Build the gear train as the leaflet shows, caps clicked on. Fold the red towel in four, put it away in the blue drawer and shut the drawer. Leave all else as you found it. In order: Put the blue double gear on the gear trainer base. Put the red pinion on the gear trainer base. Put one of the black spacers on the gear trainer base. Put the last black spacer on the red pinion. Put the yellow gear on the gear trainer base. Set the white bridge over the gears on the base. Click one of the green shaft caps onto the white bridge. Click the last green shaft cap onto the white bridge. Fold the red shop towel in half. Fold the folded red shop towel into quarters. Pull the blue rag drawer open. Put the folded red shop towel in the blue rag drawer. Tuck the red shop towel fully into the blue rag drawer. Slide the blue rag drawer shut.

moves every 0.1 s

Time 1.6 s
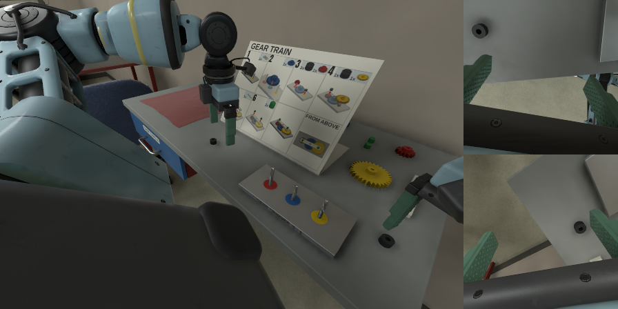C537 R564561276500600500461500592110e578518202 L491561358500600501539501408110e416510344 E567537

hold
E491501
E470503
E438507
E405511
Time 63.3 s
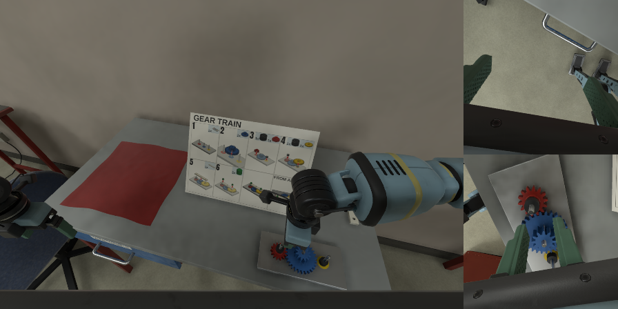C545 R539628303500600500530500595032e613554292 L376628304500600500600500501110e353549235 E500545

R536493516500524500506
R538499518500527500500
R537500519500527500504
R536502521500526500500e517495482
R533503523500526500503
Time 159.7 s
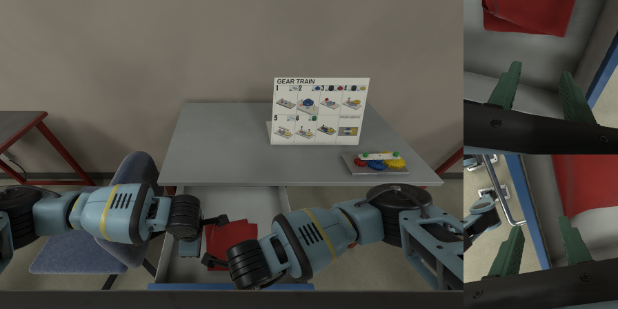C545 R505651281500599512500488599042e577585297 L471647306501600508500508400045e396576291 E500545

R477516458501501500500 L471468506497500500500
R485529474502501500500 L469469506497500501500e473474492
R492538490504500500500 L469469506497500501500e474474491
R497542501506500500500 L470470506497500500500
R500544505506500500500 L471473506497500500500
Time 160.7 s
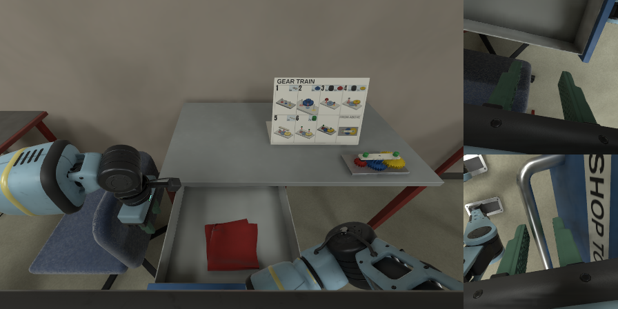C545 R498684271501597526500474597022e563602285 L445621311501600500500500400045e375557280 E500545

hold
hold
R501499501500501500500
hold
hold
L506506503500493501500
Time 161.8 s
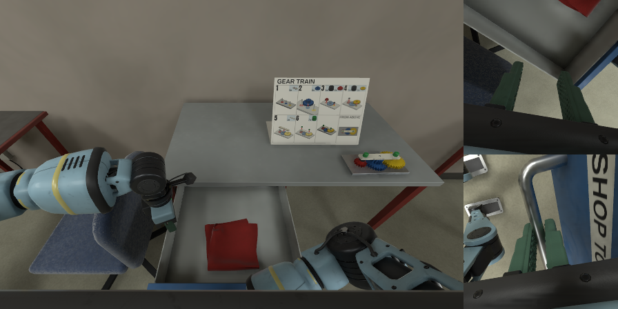C545 R498684271500597526499474597012e563602285 L455632316500600500542500409042e384565287 E500545

L521523511500474500500e522514511
L521523510500474501500
L520523510501473501500
L520523510501473500497
L520523511500474500500
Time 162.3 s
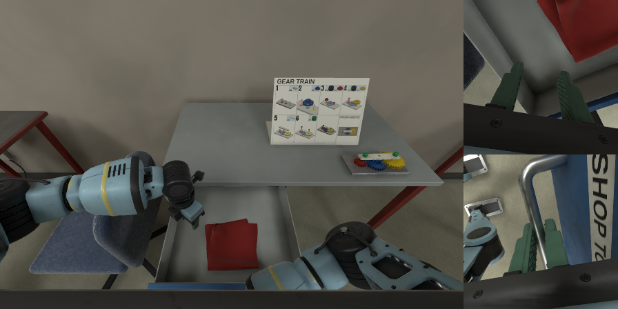C545 R498684271500597526499474597012e563602285 L466644322500600500581500441039e396574292 E500545

L520523511500474500497
L520523511501474500500
L521523510501474500500
L520523510500473500500e525515503
L518525510500474500500e524514502
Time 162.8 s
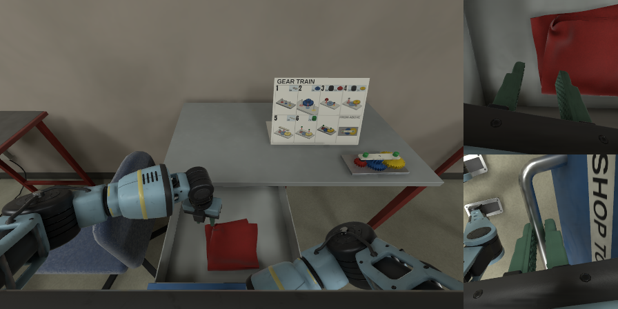C545 R498684271500597526499474597012e563602285 L477657328500600499599500487038e409584293 E500545

L515528508501477500497
L513530507501481500500
L510533505500489500500
L507536503
L503533501501500500500
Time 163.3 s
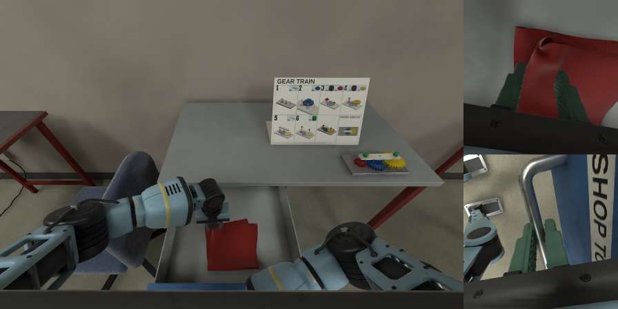C545 R498684271500597526499474597012e563602285 L482674331500600499599500510035e422592291 E500545

L500528500
L500515500
L500505500
hold
hold
L500501500
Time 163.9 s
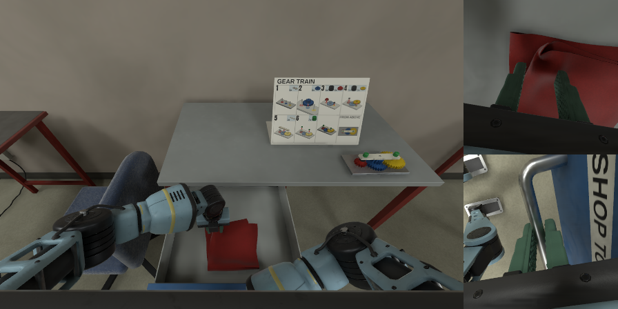C545 R498684271500597526499474597012e563602285 L482680331500600500600500510035e425595289 E500545

L500503500
L501504500
L500505500
L500506500
L500506500
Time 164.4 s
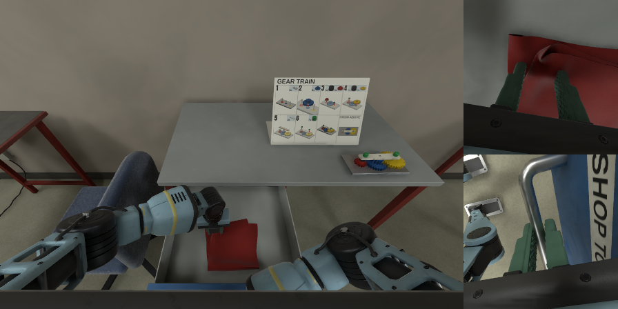C545 R498684271500597526499474597012e563602285 L482683331500600500600500510035e426596289 E500545

L500506500
L500506500
L501506500
L501505500
R500500500500500500500 L500500500
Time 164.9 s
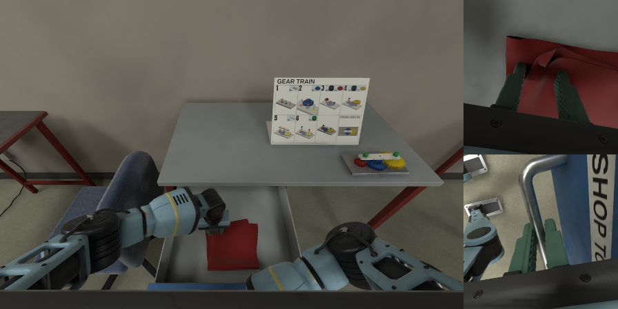C545 R498684271500597526499474597012e563602285 L483685331500600500600500510035e428597288 E500545

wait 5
L500500500
L500499500
hold
L500499500
hold
hold
hold
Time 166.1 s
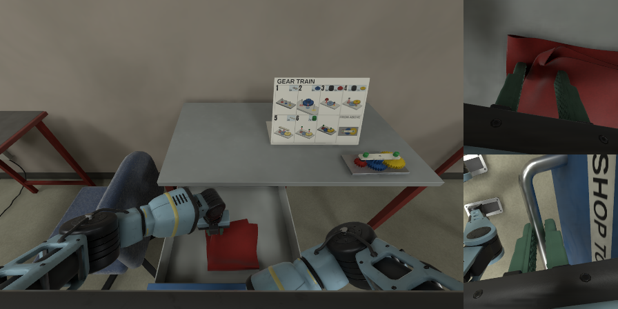C545 R498684271500597526499474597012e563602285 L482684331500600500600500510035e427597288 E500545

L500500500500500500490
L500500500500500500490
L500500500500500500490
L500500500500500500490
L500500500500500500490
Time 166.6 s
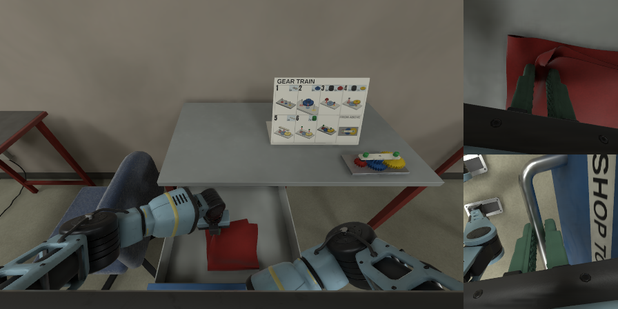C545 R498684271500597526499474597012e563602285 L482684331500600500600500510015e427597288 E500545

L500500500500500500492
L500500500500500500494
hold
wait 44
L496499502
L493498503
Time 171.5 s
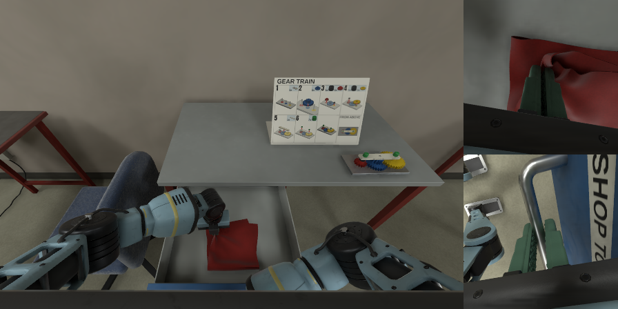C545 R498684271500597526499474597012e563602285 L482684331500600500600500510003e427597288 E500545

L491498503
L490498503500500500495
L490498504
L492498503
L495499501
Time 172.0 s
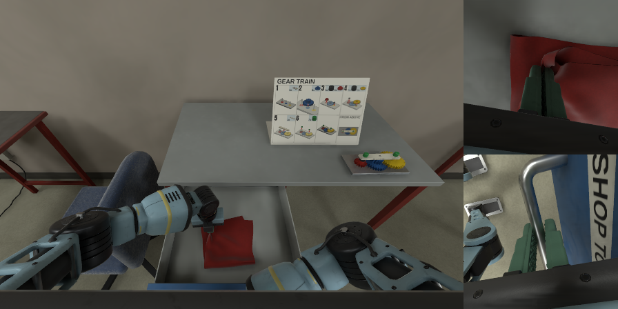C545 R498684271500597526499474597012e563602285 L477683333500600500600500510002e423596288 E500545

hold
hold
hold
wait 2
L500500500500500500524
hold
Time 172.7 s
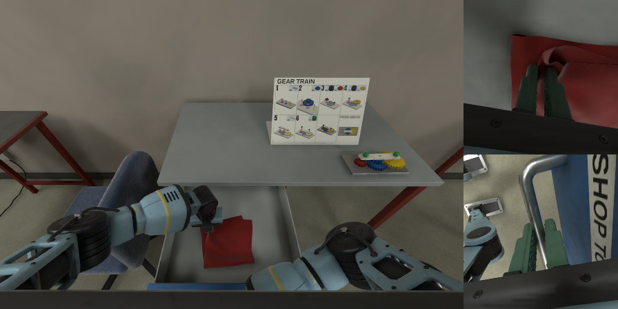C545 R498684271500597526499474597012e563602285 L476683333500600500600500510017e423596288 E500545

hold
hold
L500492501
L500478501
L499462500
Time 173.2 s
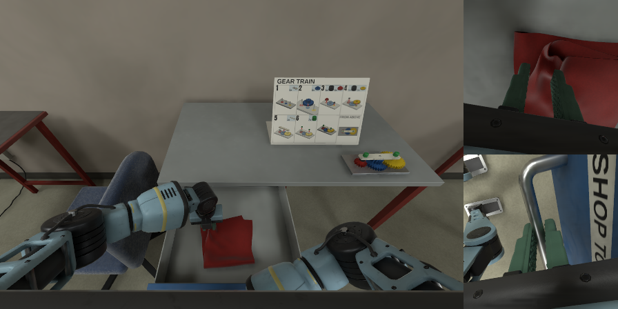C545 R498684271500597526499474597012e563602285 L476679333500600500600500510026e420595289 E500545

L496450498e476480509
L490444495e470476508
L481444490499500500500
L472447485
L467451482
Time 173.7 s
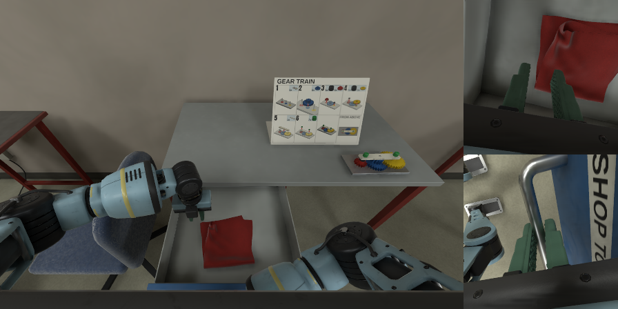C545 R498684271500597526499474597012e563602285 L467648328500600500600500510026e403583290 E500545

L465453481
L466454481e461475488
L470460483e467476488
L476467486
L485479491
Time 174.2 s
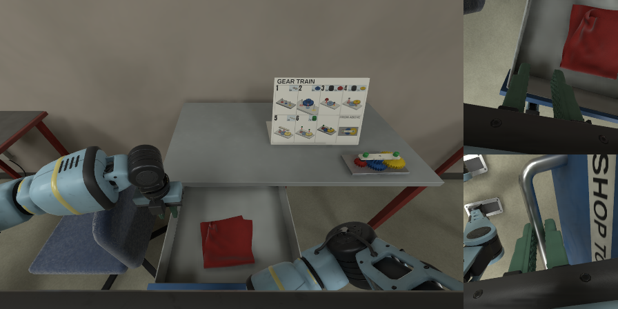C545 R498684271500597526499474597012e563602285 L451627319500600500600500509026e384572284 E500545

L493492496
L498499500
hold
hold
R500500515502500500500
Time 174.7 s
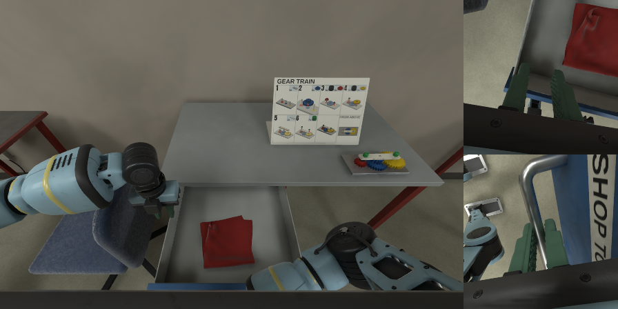C545 R498684271500597525498475597012e563602285 L450626318500600500600500509026e382571283 E500545

R500500533505500500500
R500500552508501500500 L500500500
R500500560509501500500
R501500564510501500500
R501500565511501500500
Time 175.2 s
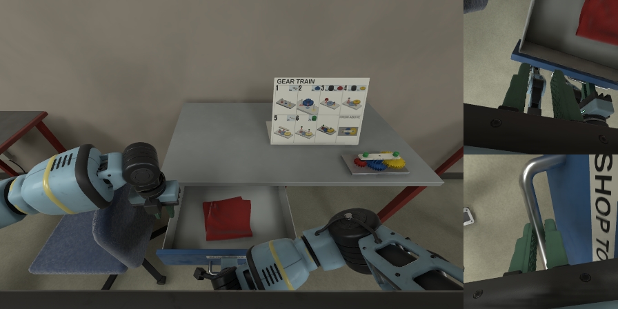C545 R498684295499593536498464593011e564597290 L450626318500600500600500509026e382571283 E500545

R501500564511501500500
R501500563510501500500e491490508
R501500562510501500500e489491507
R501499562510501500500
R501499560510501500500
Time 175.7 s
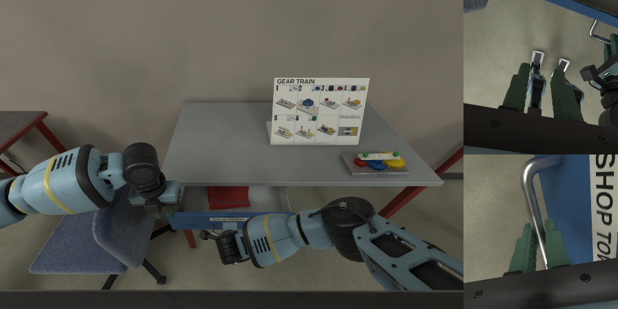C545 R498684332499584554498446584012e560592294 L450626318500600500600500509026e382571283 E500545

R501499559509501500500
R501499553507501500500
R501499544505501499500
R501500532
R501500522
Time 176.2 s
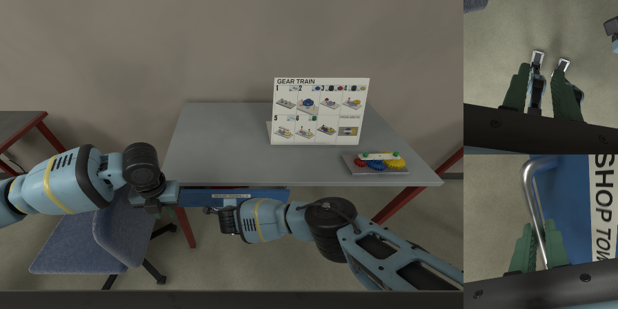C545 R498683356500580561498439580012e550591293 L450626318500600500600500509026e382571283 E500545

R501500515501501500500
R501500511
R501500509
R501500507
R501500505
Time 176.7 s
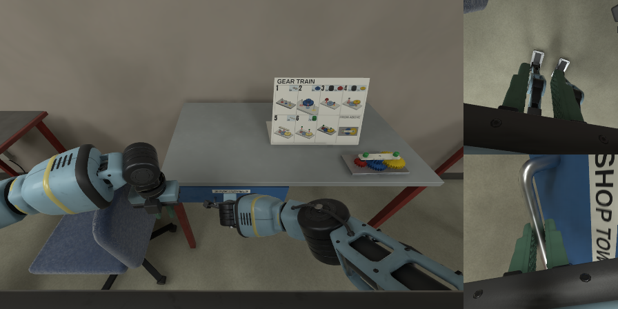C545 R498683361500579561498439579012e547591292 L450626318500600500600500509026e382571283 E500545

R501500505
R501500505
R501500505
hold
R501500502
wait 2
R500500500500500500500
hold
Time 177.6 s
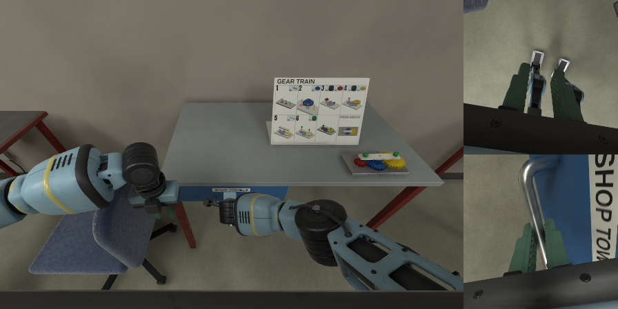C545 R498683362500579561498439579012e545591292 L450626318500600500600500509026e382571283 E500545

hold
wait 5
R500500500500500500528
hold
hold
hold
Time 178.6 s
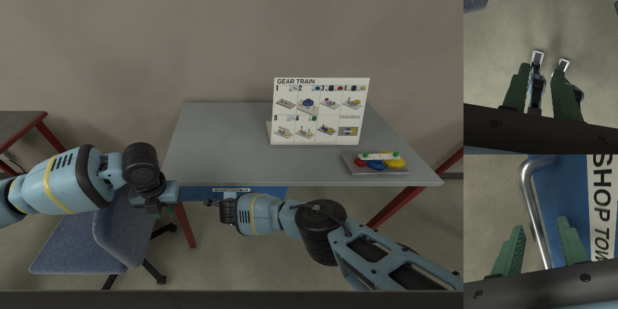C545 R498683363500579561498439579040e545591292 L450626318500600500600500509026e382571283 E500545

R499498497
R500490492
R501481486501501500500
R501472478
R500468471500500500500
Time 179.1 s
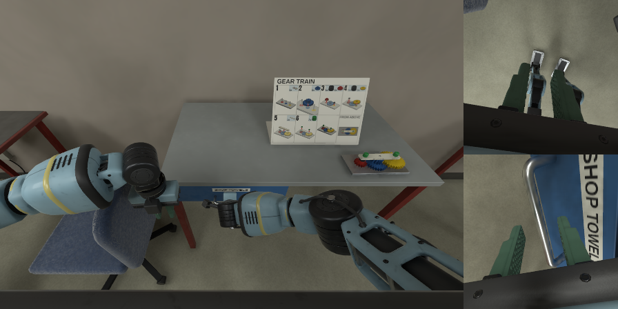C545 R498678358500579561499439579040e554587296 L450626318500600500600500509026e382571283 E500545

R500469463
R500474456
R500478453
R500481455
R500485462
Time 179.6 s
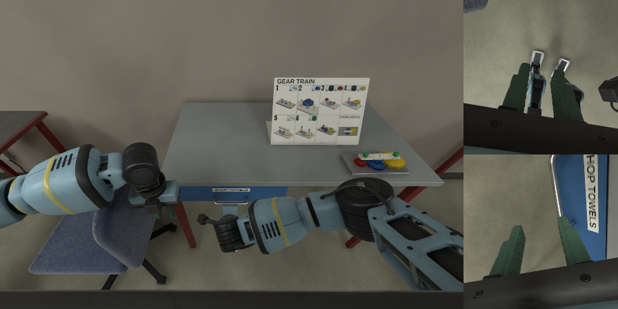C545 R498663336500579561499439579040e566583300 L450626318500600500600500509026e382571283 E500545

R499489472e502498501
R500495484e499498501
hold
hold
hold
hold
